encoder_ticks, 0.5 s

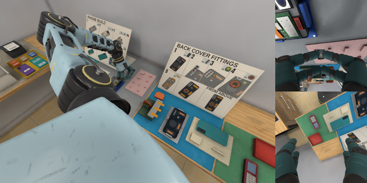R joints 106 31 -91 74 -79 101 134, 545 -164 332, 0 0 -100, 0 100 0, 112, tips 19 -66 131, 19 66 131, -19 66 131, -19 -66 131. L joints 47 99 -88 85 -44 57 -23, 305 521 50, 13 -44 -89, 96 27 0, 4, tips 19 10 109, 19 -11 110, -19 -6 108, -19 7 108. Torso joints 736. Base. Head 58 55. Camera 91 63 624, 30 48 -82, 85 -53 0
3253,2401,1016,2893,1151,3195,3575,112,19,-66,131,19,66,131,-19,66,131,-19,-66,131,2587,3179,1043,3010,1544,2696,1783,4,19,10,109,19,-11,110,-19,-6,108,-19,7,108,736,0,0,2048,2708,2674

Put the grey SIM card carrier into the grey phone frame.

3253,2401,1016,2894,1152,3195,3576,112,19,-66,131,19,66,131,-19,66,131,-19,-66,131,2595,3095,1121,2959,1315,2897,1478,0,19,7,107,19,-6,106,-19,-5,107,-19,5,107,736,0,0,2048,2708,2674
